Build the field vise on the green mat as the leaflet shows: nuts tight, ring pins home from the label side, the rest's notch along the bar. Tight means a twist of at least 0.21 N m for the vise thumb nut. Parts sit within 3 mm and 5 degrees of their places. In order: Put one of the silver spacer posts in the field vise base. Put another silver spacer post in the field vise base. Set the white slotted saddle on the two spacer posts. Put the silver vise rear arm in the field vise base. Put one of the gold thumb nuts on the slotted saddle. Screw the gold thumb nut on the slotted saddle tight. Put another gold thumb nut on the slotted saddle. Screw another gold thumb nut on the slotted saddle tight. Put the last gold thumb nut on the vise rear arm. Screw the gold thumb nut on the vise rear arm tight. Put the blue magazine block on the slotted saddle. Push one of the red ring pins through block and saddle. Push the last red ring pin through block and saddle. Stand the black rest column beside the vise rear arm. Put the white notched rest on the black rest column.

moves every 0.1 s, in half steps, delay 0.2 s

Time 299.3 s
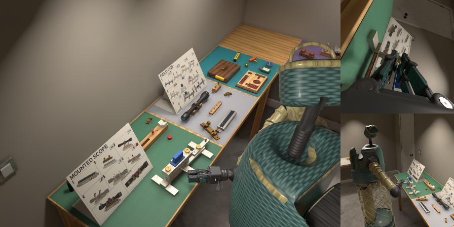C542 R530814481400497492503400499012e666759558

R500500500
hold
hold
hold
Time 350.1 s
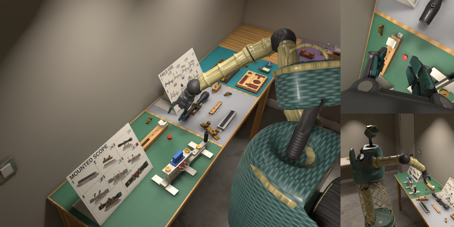C542 R510793579459590514585544471060e633672569

R463502519545422483500
R463502519545422483500
R462504516546424482500
R467508514542432482500
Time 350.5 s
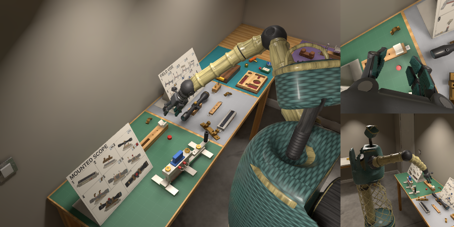C542 R502793583459589520587532538060e620668567

R476516510532450488500e454496489
R485522508520468493500e471512498
R495526504509486496500
R499524502
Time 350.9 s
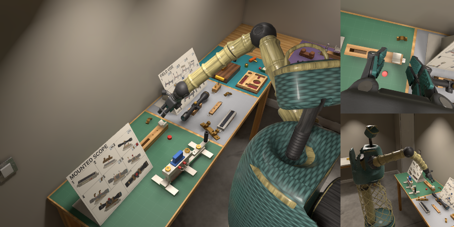C542 R495795586458587526559504581060e607664564

R499518497
R499508497
hold
R500502500
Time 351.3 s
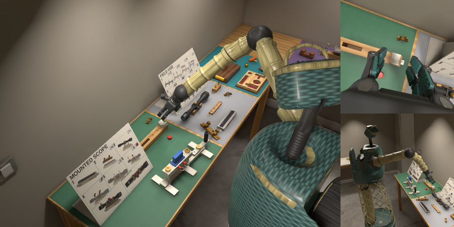C542 R494801587458587527554500584060e604668564

hold
hold
hold
hold
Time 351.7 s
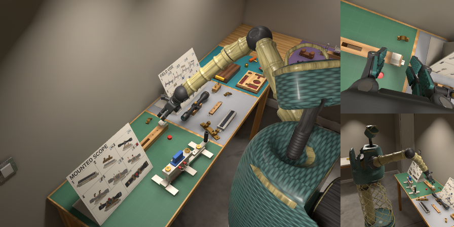C542 R494801587458587527554500584060e604668564

hold
hold
R502500501
hold
hold
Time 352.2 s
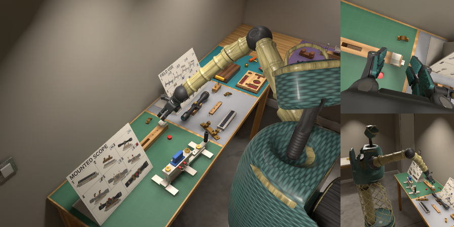C542 R494801587458587527554500584060e605668564

hold
R497520501
R494542503
R492558507500502500500
R489562508e486556513
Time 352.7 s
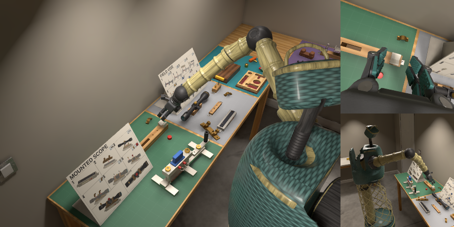C542 R494804587458587527554500584060e603671565

R488554509
R489542508
R488528505
R489522503
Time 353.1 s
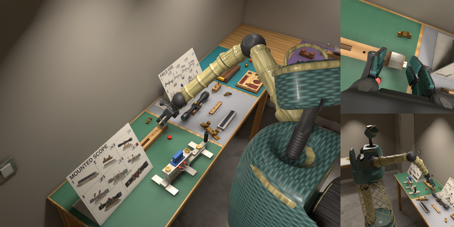C542 R492816589459587527555500584060e600679567

R493512505
R497508501
R499504502
hold
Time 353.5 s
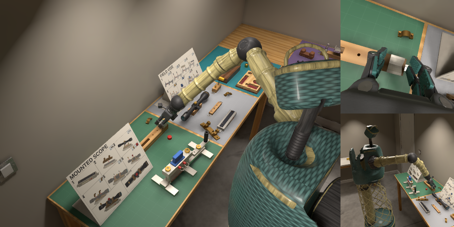C542 R490821591458587527555500584060e596683567

hold
hold
hold
R501498498500500500460
R499500497500500500460
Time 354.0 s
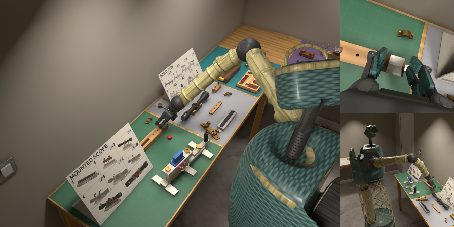C542 R490821591458587527555500584060e596684567

R498500499500500500460
R500500500500500500460
R500500500
hold
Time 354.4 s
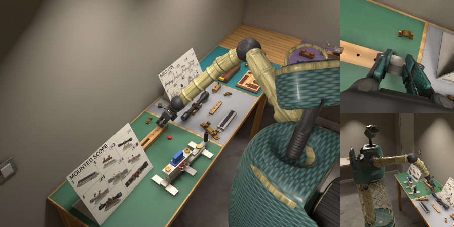C542 R490821591458587527555500584035e596684567

R500486500
R500462500
R514440491500502500500e529456497
R539430478
